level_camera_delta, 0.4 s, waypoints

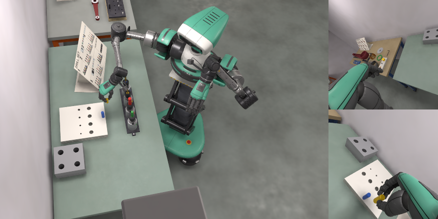R -228 1615 1050, -1 100 0, -88 -1 -47, 7, tips 15 35 125, 24 58 126, 6 57 125, -10 42 58, -22 41 52. L 245 1294 846, 0 100 0, 47 0 88, 96, tips 15 12 123, 21 -106 124, 4 -106 125, -13 -107 122, -28 -104 102. Base. Camera 1834, 7 85 52, 100 -8 0

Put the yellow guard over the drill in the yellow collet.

R555477494500497499493t500507498i499496498m500497499r500500500l500500500 L500500500
